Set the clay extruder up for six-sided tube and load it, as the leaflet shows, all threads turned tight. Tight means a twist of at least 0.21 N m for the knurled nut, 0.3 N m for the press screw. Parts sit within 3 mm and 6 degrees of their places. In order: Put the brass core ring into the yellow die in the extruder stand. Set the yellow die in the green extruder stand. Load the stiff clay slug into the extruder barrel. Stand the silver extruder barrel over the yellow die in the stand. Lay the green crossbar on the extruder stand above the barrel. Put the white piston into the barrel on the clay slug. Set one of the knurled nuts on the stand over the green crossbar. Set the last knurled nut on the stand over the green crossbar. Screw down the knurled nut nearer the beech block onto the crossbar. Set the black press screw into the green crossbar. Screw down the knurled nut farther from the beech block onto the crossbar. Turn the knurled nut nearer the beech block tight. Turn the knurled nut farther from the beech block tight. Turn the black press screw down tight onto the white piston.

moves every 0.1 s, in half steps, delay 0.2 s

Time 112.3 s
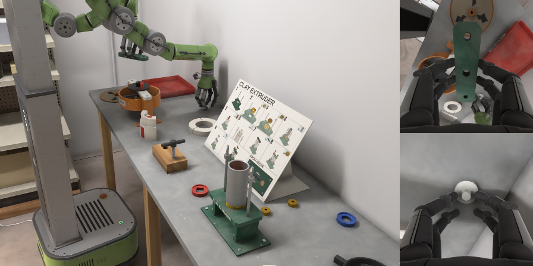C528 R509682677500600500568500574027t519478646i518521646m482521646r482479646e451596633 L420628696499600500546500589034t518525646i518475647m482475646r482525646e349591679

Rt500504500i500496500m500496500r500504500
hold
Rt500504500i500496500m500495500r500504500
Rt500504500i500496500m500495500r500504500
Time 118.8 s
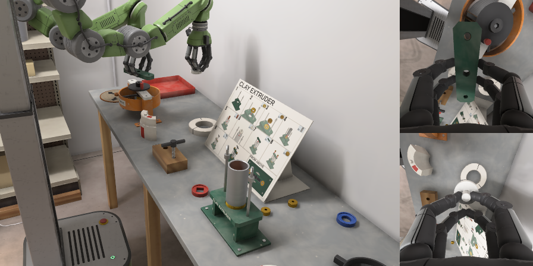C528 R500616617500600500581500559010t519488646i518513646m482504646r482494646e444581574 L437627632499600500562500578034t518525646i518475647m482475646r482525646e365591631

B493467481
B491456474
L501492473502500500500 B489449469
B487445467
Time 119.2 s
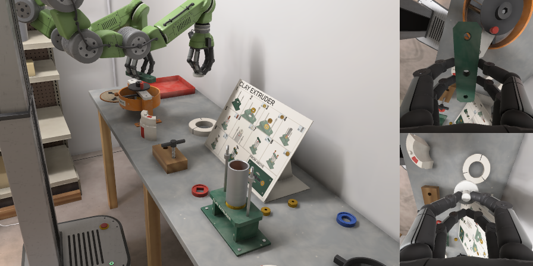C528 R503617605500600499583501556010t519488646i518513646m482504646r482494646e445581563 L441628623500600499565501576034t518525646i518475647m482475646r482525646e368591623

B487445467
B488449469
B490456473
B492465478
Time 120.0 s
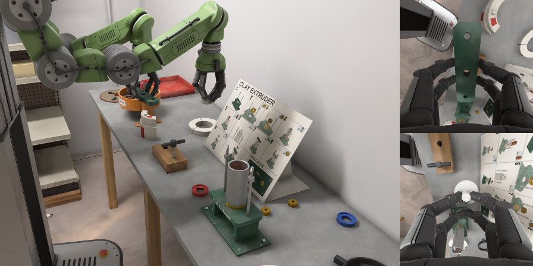C528 R510616540500600500591500542010t519488646i518513646m482504646r482494646e446581510 L451627568500600500577500564034t518525646i518475647m482475646r482525646e380591582

L499498502 B510475485
B513462478
B516453473
B518446469
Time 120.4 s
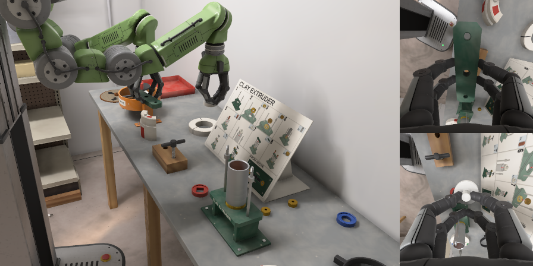C528 R514616532500600499592500539010t519488646i518513646m482504646r482494646e449581502 L456628562500600498579501562034t518525646i518475647m482475646r482525646e385591576

B519443467
B519444467
B518449470
B515456474
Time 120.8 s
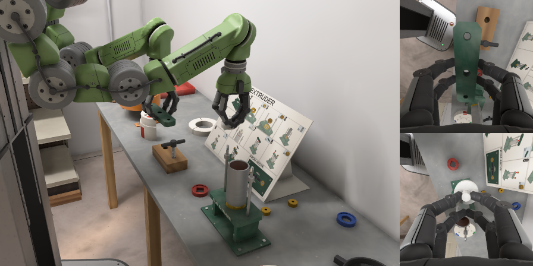C528 R527617492500600500596500529010t519488646i518513646m482504646r482494646e457581473 L472627527499600500584501554034t518525646i518475647m482475646r482525646e400591553

B512464479
B509475485
B505487492
hold
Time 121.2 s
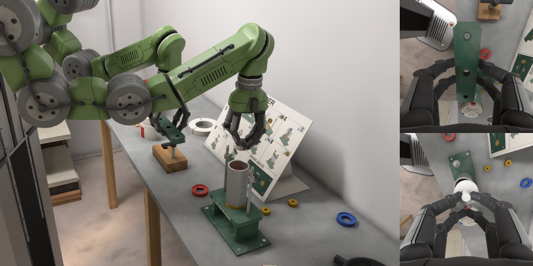C528 R533617464500600500597500522010t519488646i518513646m482504646r482494646e462581448 L481627503499600500588501547034t518525646i518475647m482475646r482525646e412591532

hold
hold
hold
hold
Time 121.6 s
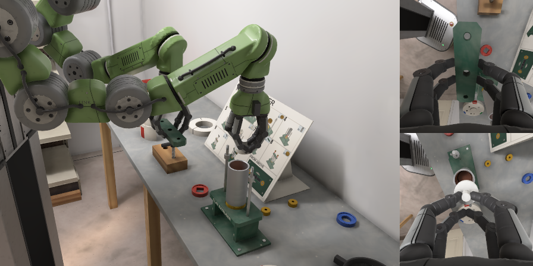C528 R533616462500600500598500522010t519488646i518513646m482504646r482494646e463581444 L481627501499600499589501546034t518525646i518475647m482475646r482525646e414591528

hold
hold
hold
hold
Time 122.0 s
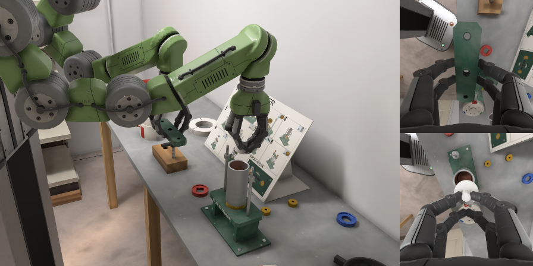C528 R533617462500600500598500522010t519488646i518513646m482504646r482494646e463581444 L481627501499600500589501546034t518525646i518475647m482475646r482525646e414591528

R495500505
R488522509
R483544513e486526502
R487552512e484522502
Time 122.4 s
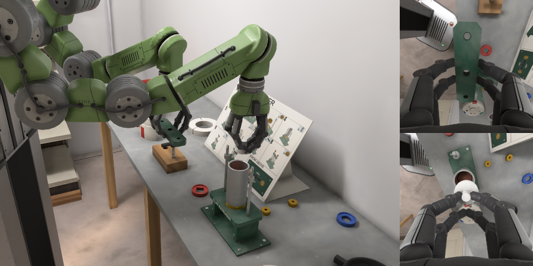C528 R533617462500600500598500521010t519488646i518513646m482504646r482494646e463581444 L481627501499600499589501546034t518525646i518475647m482475646r482525646e414591528

R491544506
R494526501
hold
hold
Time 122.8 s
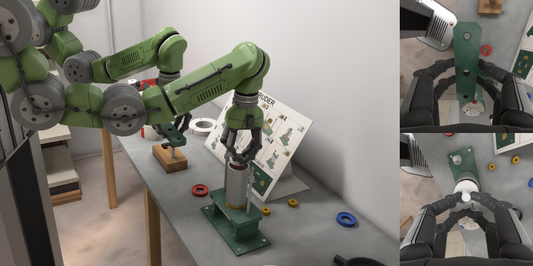C528 R531628464500600500598500522010t519488646i518513646m482504646r482494646e460587444 L481627501499600499589501547034t518525646i518475647m482475646r482525646e414591528

hold
hold
hold
R497500497
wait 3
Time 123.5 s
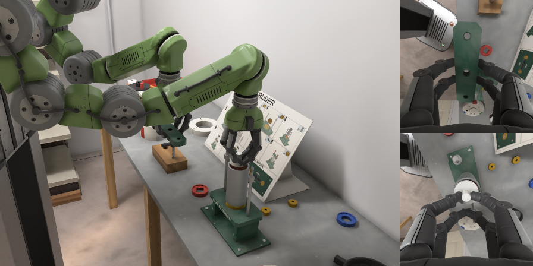C528 R531628464500600500598500522010t519488646i518513646m482504646r482494646e459588444 L481627501499600499589501546034t518525646i518475647m482475646r482525646e414591528

R500500498
R500504498
R500514498
R498524499
R498524500
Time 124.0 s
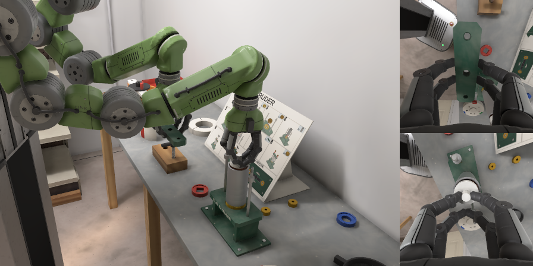C528 R531629464500600500598500522010t519488646i518513646m482504646r482494646e460588444 L481627501499600499589501546034t518525646i518475647m482475646r482525646e414591528

R498518500
hold
R498500499
R498498499
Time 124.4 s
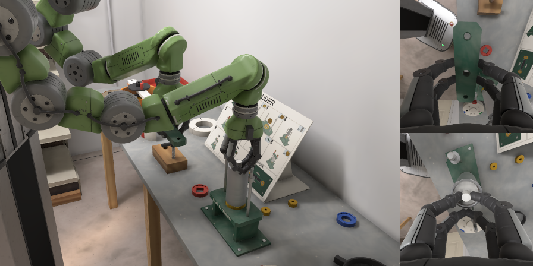C528 R531634464500600500598500522010t519488646i518513646m482504646r482494646e459591444 L481627501499600499589501546034t518525646i518475647m482475646r482525646e414591528

hold
Rt500515493i500479490m500479488r500521489
Rt500505498i500492498m500492497r500507497
Rt500499500i500501500m500501500r500499500
Rt500499500i500501500m500501500r500499500
Rt500498500i500502500m500502500r500499500
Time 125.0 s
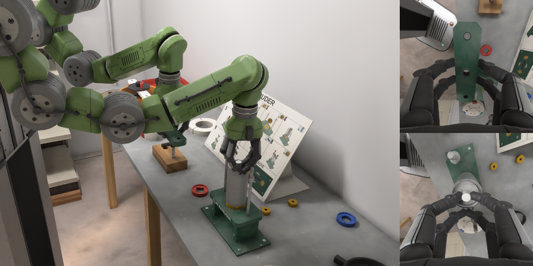C528 R531634464500600500598500522010t519487646i518514646m482504646r482494646e459591444 L481627501499600499589501546034t518525646i518475647m482475646r482525646e414591528

Ri500502499m500502499r500498499
R498496499i500501499 L501496498
R498478499t500493500i500507500m500511500r500489500 L517490487
R501460496500496500500t500487500i500513501m500519501r500483501 L539484474
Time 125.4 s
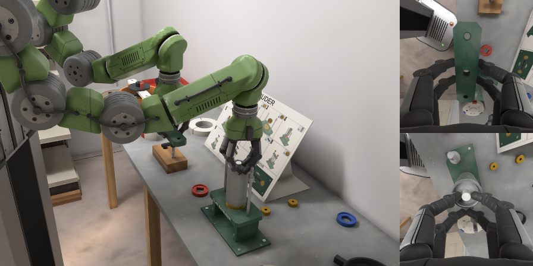C528 R531634464500600500598500522016t519485646i518516646m482507647r482491646e459591444 L481627501499600499589501546034t518525646i518475647m482475646r482525646e414591528

R510448483500488500500t500487500i500513501m500519501r500483501 L558478460
R520446466500480500500t500493500i500508500 L570476451
R527458454500472500500i500502500r500494500 L577474445
R532476448500466500500m500503500 L579474445
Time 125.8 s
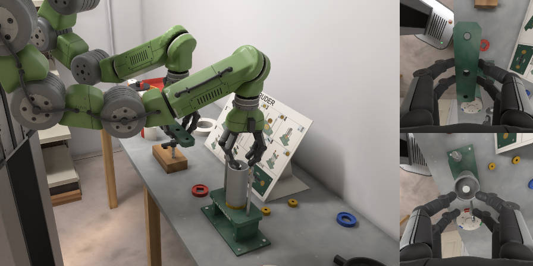C528 R532627463500600500597500526037t519473647i518526646m482522647r482477647e461587443 L489625496499600500589501546034t518525646i518475647m482475646r482525646e423589524

R534490446500466500500e516488490 L577476447e578468459
R532500446500466500500e527480478 L578478449e574460460
R532508448500466500500 L577480447
R532512448500466500500 L577486447
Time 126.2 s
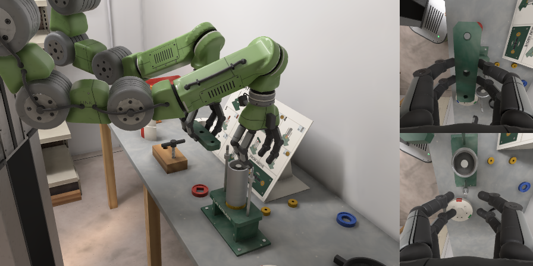C528 R539621452500600500588500548041t519471647i518528646m482528647r482472647e466581439 L507620484498600500589501546034t518525646i518475647m482475646r482525646e441583515

R532518448500466500500 L572498450
R534522448500466498500 L565508456
R532528446500466498500 L541520473
R530530449500466498500 L516528490
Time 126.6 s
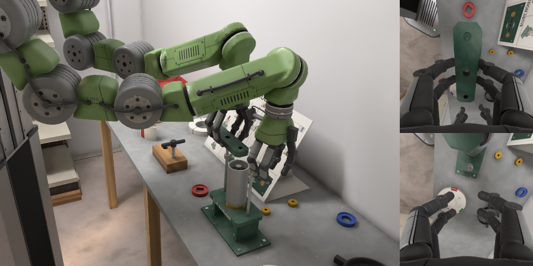C528 R547624440499600500572500569041t519471647i518528646m482528647r482472647e472577434 L524619473498600500589501546034t518525646i518475647m482475646r482525646e458577506

R529538451500466498500 L500518500
R529546451500468498500 L496502501
R529558453500470498500
R525566461500474498500
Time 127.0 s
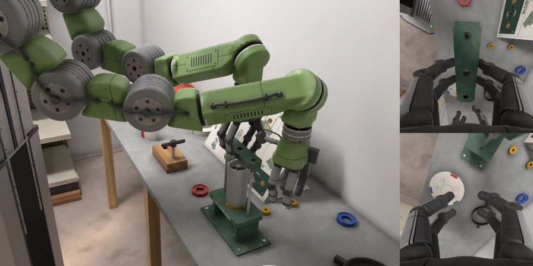C528 R555632428499600500552500585041t519471647i518528646m482529647r482472647e478575429 L530624469499600500589501546034t518525646i518475647m482475646r482525646e463578503

R516562475500484498500 L499498502
R506546490500484498500
R500524498499450496500
R496504501499412496500
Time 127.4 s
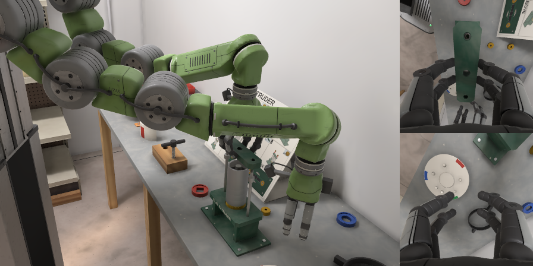C528 R561646420499600501535500594041t519471647i518528646m482529647r482472647e485572425 L530624469499600500589501547034t518525646i518475647m482475646r482525646e463579503

R492496502500396498500
R492496502500390500500e504498501
R494498501498390500500
R499498502500398500500
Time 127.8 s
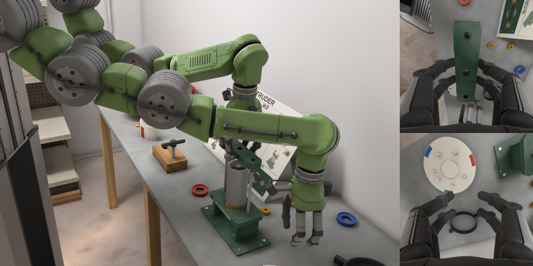C528 R561649419500600500480500598041t519471647i518528646m482529647r482472647e485571425 L530624469500600500589501546034t518525646i518475647m482475646r482525646e463579503

R497496503500436500500
hold
hold
R494496501500500498500
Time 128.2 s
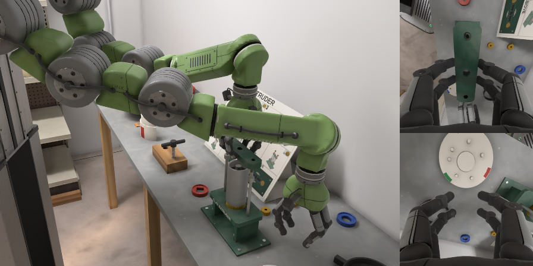C528 R562649419500600500422500562041t519471647i518528646m482529647r482472647e486570425 L530624469499600500589501546034t518525646i518475647m482475646r482525646e463579503

hold
R496496501500500500500
hold
hold
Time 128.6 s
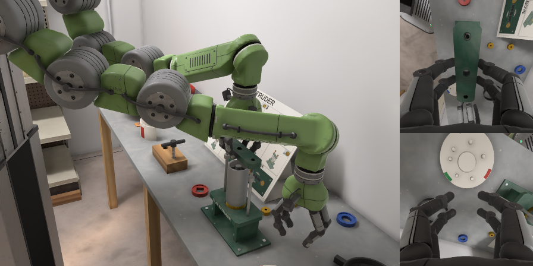C528 R561649419500600500421500561041t519471647i518528646m482529647r482472647e485571425 L530624469499600500589501546034t518525646i518475647m482475646r482525646e463579503

hold
hold
R493496504
R491494504 L497494503
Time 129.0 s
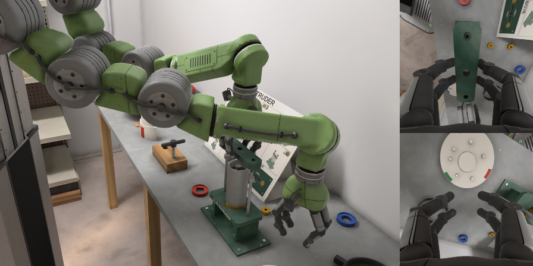C528 R562649419500600500421500561041t519471647i518528646m482529647r482472647e486570425 L530624469499600500589501546034t518525646i518475647m482475646r482525646e463579503

hold
L497496503
R495498503
hold
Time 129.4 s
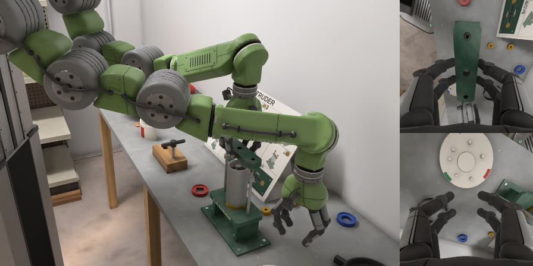C528 R561649419500600500421500561041t519471647i518528646m482529647r482472647e485571425 L530623469499600500589501546034t518525646i518475647m482475646r482525646e463579503

L498498500
L498500500500502500500t501477491i499534484r499468485
L498508499
L498526500
L496536501
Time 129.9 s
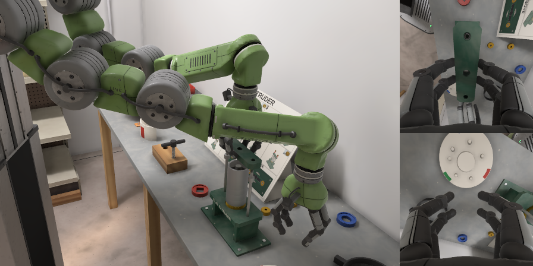C528 R561649419500600500421500561041t519471647i518528646m482529647r482472647e485571425 L530624469499600500589501546034t518525646i518475647m482475646r482525646e463579503

L496532501
L497522503
L497510503
hold
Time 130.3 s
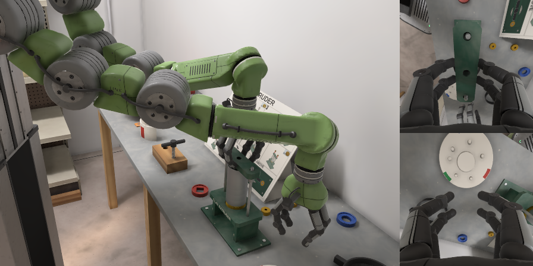C528 R561649419500600500421500561041t519471647i518528646m482529647r482472647e485571425 L530632468499600500589501546034t519525646i518475647m482475646r482525646e462583503

hold
Lt500486495i500522492m500520494r500480493
Lt500498499i500504499m500504499r500496499
Lt500501500i500499500m500499500r500501500
Lt500501500i500499500m500499500r500501500
L499500502t500501500i500498500m500498500r500501500
Lt500502500i500498500m500498500r500502500
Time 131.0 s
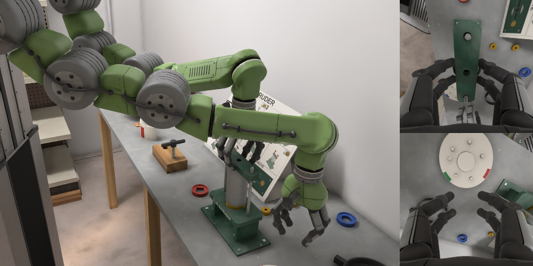C528 R561649419500600500421500561041t519471647i518528646m482529647r482472647e485571425 L530632468499600500589501546038t519527647i518473647m482473647r482527646e462584503

Lt500504500i500496500m500496500r500504500
Li500497500r500503500
hold
hold
L496492501
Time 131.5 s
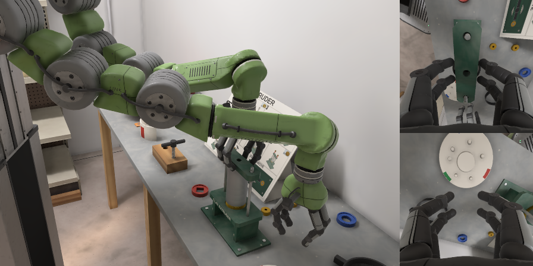C528 R561649419500600500421500561041t519471647i518528646m482529647r482472647e485571425 L530633469499600500589501546045t519530647i518470647m482470647r482530646e462584503

L496476501
L501466504500496500500t500496500i500503500m500504500r500497501
L509466512500486500500t500494499i500508498m500508498r500493499
L517472518500478500500t500499500i500502500m500501500r500499500
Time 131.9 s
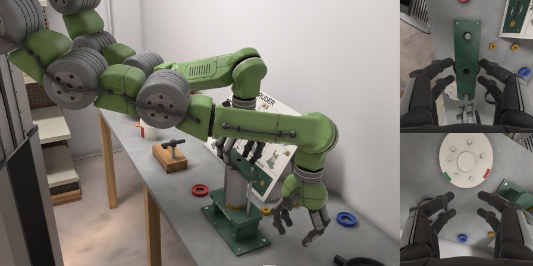C528 R561649419500600500421500561041t519471647i518528646m482529647r482472647e485571425 L530630468499600500589501546046t519531647i518469647m482469647r482531646e462583503

L521482524500472500500t500499500i500501500m500501500r500499500
L521490524500470500500
L522492523500470500500
L522492521500470500500
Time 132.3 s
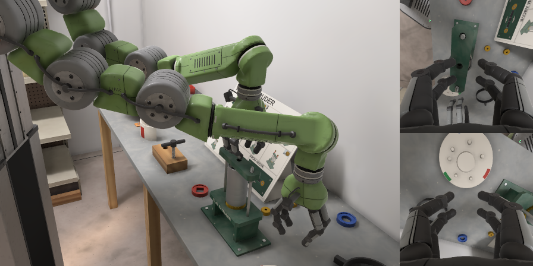C528 R561649419500600500421500561041t519471647i518528646m482529647r482472647e485571425 L534625472499600499581501559039t519528646i518473646m482473646r482527646e465580504

L520494522500470500500
L515496519500476500500
L507498511
hold
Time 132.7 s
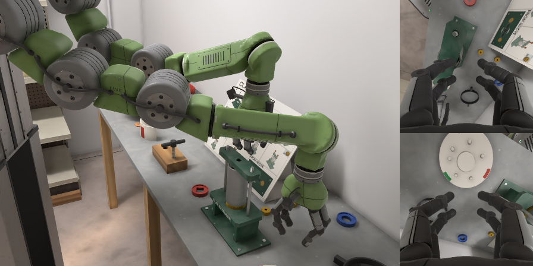C528 R561649419500600500421500561041t519471647i518528646m482529647r482472647e485571425 L539624476499600499565501576038t519527647i518473647m482473646r482527647e470578505

hold
hold
B504497501
L498498500500498500500 B511492503
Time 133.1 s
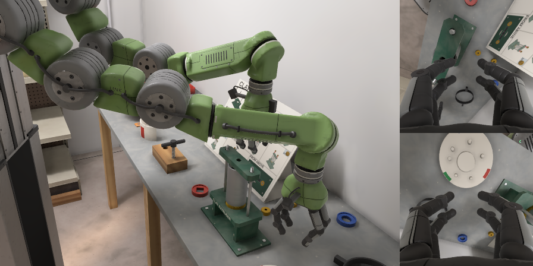C528 R561649420500600500421500561041t519471647i518528646m482529647r482472647e485571425 L540624477499600499562501579038t519527647i518473647m482473646r482527647e470578506

B520486505
L505502497 B529480508
B536475510
B541472511
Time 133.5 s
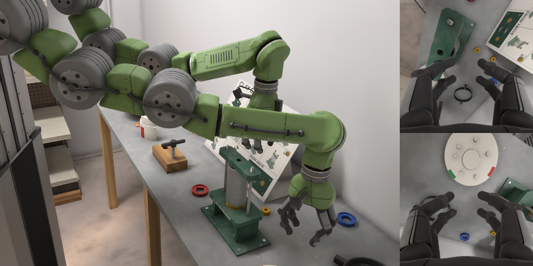C528 R567648418500600499420501560041t519471647i518528646m482529647r482472647e490571422 L545623475499600499560501580038t519527647i518473647m482473646r482527647e475578503

B544470511
R496496499 B544469512
B543470512
B540472511
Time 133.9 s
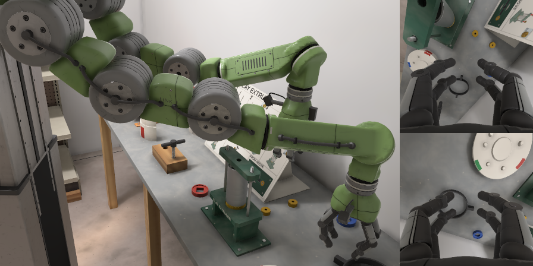C528 R588649410500600500418500558041t519471647i518528646m482529647r482472647e509571413 L565624467499600499557501582038t519527647i518473647m482473646r482527647e492578493

B535476509
B529480508
B521485506
B512491503
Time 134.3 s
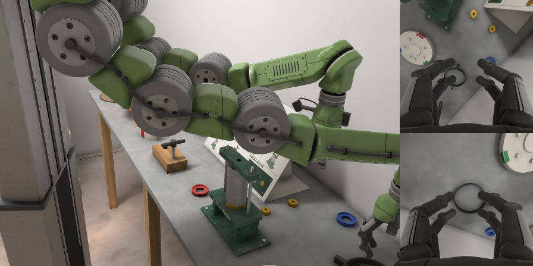C528 R607649404500600500416500555041t519471647i518528646m482529647r482472647e528571405 L582624460499600500555501584038t519527647i518473647m482473646r482527647e508578484

hold
L489494505
L491496504500500498500
L497498503
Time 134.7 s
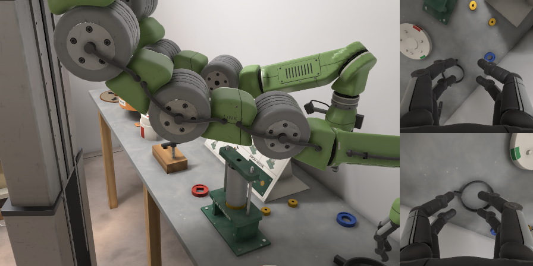C528 R612649403500600500416500554041t519471647i518528646m482529647r482472647e535571402 L587624458499600499554501584038t519527647i518473647m482473646r482527647e514578481

hold
hold
hold
hold
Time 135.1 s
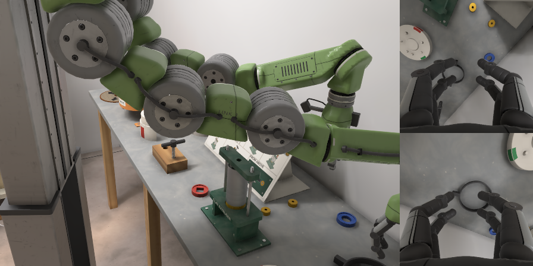C528 R611649403500600500416500554041t519471647i518528646m482529647r482472647e535571402 L586623459500600499554501584038t519527647i518473647m482473646r482527647e514578481

hold
hold
R475502523500492500500t500502500i500498500m500497499r500503500 L495520520500498500500
R457510542500484500500t500506499i500493499m500491498r500508498 L495548536500496500500
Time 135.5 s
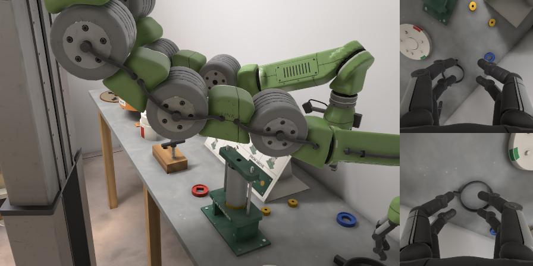C528 R612649403500600500416500554041t519471647i518528646m482529647r482472647e535571402 L586623459499600499554501584038t519527647i518473647m482473646r482527647e514578481

R443518560500478500500t500501500i500499500m500499500r500501500 L491568552500494500500
R434520573500474500500 L491576560500492500500
R427522577500472500500i500503501m500504501 L490584565500492500500
R427520577500472500500 L487584563500494498500
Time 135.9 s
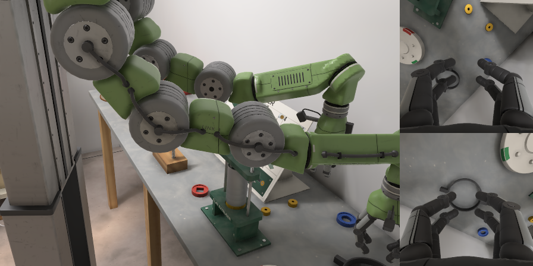C528 R603652413500600500410500543034t519474646i518525646m482524646r482476646e527579405 L585635467499600500551501586038t519527647i518473647m482473646r482527647e512584484

R428520574500472500500r500499500 L489584563500494498500
R434522571500474502500 L491584562500492498500
R447518557500480502500 L491584560500492500500
R463512541500486502500 L490580558502492500500
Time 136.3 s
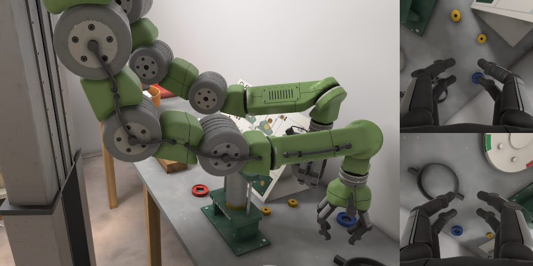C528 R587656429501600500403501523038t519473647i518527647m482527647r482473647e513589412 L584654481499600499546501589038t519527647i518473647m482473646r482527647e508593491

R478506520500492502500 L494562547501494498500
L494544533500496498500
R498498499 L496522517
hold
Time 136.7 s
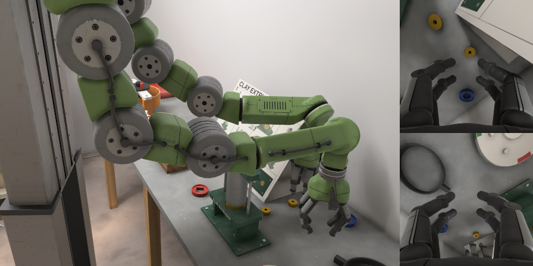C528 R580659437500600499401500514038t519473647i518527647m482527647r482473647e506592414 L582670492499600499542501591038t519527647i518473647m482473646r482527647e506599496

hold
hold
hold
hold
